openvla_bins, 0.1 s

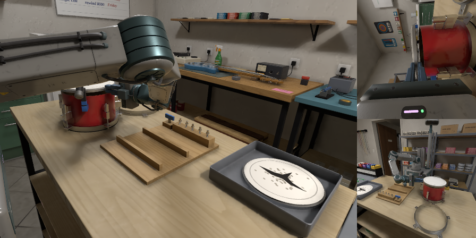R -262 -114 832, -90 -18 39, -3 93 37, 7. Base. Camera 381, 6 -93 -37

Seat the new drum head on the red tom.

128 129 129 127 129 126 0 128 128 128
